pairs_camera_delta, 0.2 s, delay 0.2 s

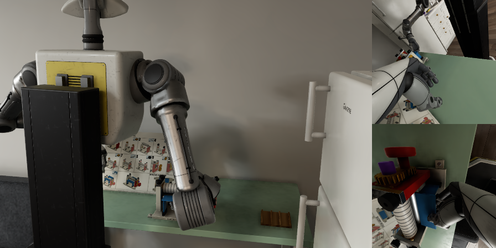R -36 313 1509, -67 -9 74, 10 97 21, 0, tips 17 42 134, 26 57 135, 6 56 135, -11 52 131. L -414 212 1706, -1 98 21, -74 -15 65, 36, tips 14 -25 134, 26 -77 136, 6 -77 135, -11 -43 71. Base. Camera 707, 1 -98 -21

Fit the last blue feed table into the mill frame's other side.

R: position x=+0 y=+0 z=+0 rotation rx=+0.0 ry=+0.0 rz=+0.0 grip=+3 thumb thumb_x=+0 thumb_y=-3 thumb_z=+0 index index_x=-2 index_y=+3 index_z=+0 middle middle_x=-2 middle_y=+3 middle_z=+0 ring ring_x=+0 ring_y=+4 ring_z=+0 | L: position x=+0 y=+0 z=+0 grip=+1 thumb thumb_x=+0 thumb_y=+0 thumb_z=+0 ring ring_x=+0 ring_y=-1 ring_z=-1
